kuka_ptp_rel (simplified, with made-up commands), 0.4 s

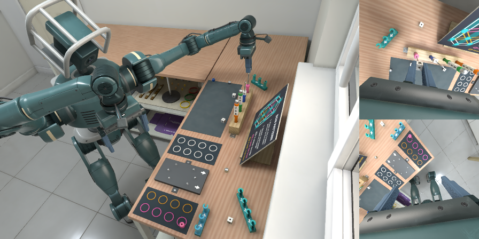R joints 133 13 -101 79 -49 98 -115, 416 -17 1100, 0 0 -100, 0 -100 0, 110. L joints 117 103 -89 81 85 -108 8, 274 659 946, 15 -4 -99, 50 -86 11, 16. Torso joints 273. Base. Camera 955 -133 1638, -63 35 -69, 59 80 -13

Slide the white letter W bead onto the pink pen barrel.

L: PTP_REL {A1 -0.40, A2 0.60, A3 -0.56, A4 0.46, A5 0.22, A6 0.92, A7 -0.06}
L: GRIP(0.2)
